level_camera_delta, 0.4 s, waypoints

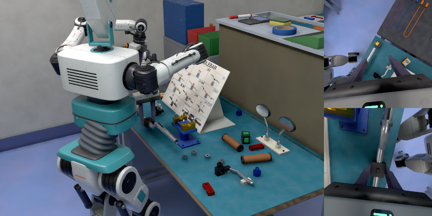R -115 881 1780, 0 100 0, -90 0 -43, 50. L -187 690 2057, -22 97 11, 45 0 89, 81. Base. Camera 930, -2 41 91, 100 5 0

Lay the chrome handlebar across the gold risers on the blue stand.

R587392433500500500490 L500500500
